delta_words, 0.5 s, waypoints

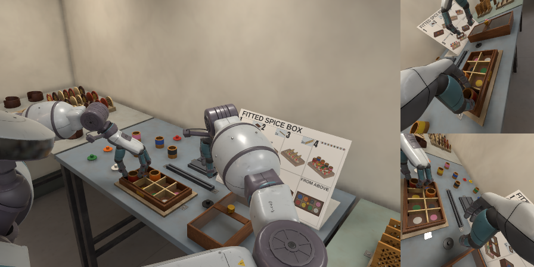R 32 567 931, 0 100 1, -7 -1 100, 52, tips 21 22 154, 34 94 155, 9 94 155. L -251 651 1027, 0 100 1, -100 0 -8, 35, tips 22 -29 153, 30 -84 155, 5 -85 154. Base. Camera 1511, 0 43 90, 100 -1 0

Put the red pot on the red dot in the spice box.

R right 0 open 1t500500500i500500500m500500500 L right 0 tipaway 0 open 10t499507500i500493500m500494500 B500500500
